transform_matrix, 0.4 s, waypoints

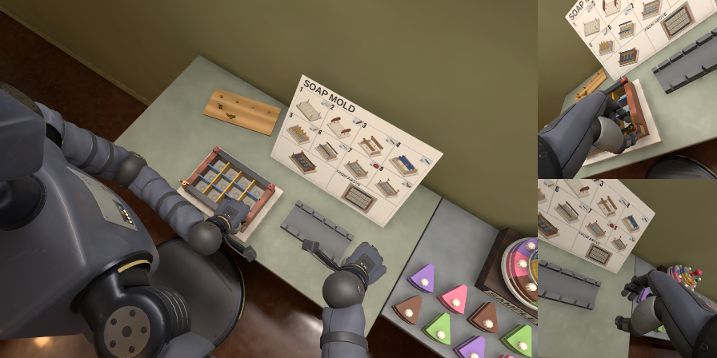R 440 -372 198, -1 0 -100, 100 -1 -1, 36, tips 15 21 125, 24 72 126, 6 72 126, -10 40 66, -21 39 59. L 314 -92 92, 0 0 -100, -93 -36 0, 9, tips 15 -30 125, 15 -64 125, 6 -43 74, -10 -41 66, -21 -39 59. Base. Camera 200 -334 1054, 25 28 -93, 75 -66 1
right matrix: 0.006 1.000 -0.007 0.440 1.000 -0.006 0.001 -0.372 0.001 -0.007 -1.000 0.198; gripper: 0.036; thumb: 0.015 0.021 0.125; index: 0.024 0.072 0.126; middle: 0.006 0.072 0.126; ring: -0.010 0.040 0.066; little: -0.021 0.039 0.059
left matrix: 0.360 -0.933 -0.003 0.314 -0.933 -0.360 0.005 -0.092 -0.005 0.001 -1.000 0.092; gripper: 0.009; thumb: 0.015 -0.030 0.125; index: 0.015 -0.064 0.125; middle: 0.006 -0.043 0.074; ring: -0.010 -0.041 0.066; little: -0.021 -0.039 0.059
base: 0.000 0.000 0.000

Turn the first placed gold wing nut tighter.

right matrix: 0.005 1.000 -0.008 0.440 1.000 -0.005 0.001 -0.372 0.001 -0.008 -1.000 0.198
left matrix: -0.111 -0.994 -0.002 0.316 -0.994 0.111 0.004 -0.092 -0.004 0.002 -1.000 0.091; gripper: 0.004; thumb: 0.015 -0.034 0.124; index: 0.016 -0.060 0.125; middle: 0.006 -0.044 0.073; little: -0.022 -0.039 0.059
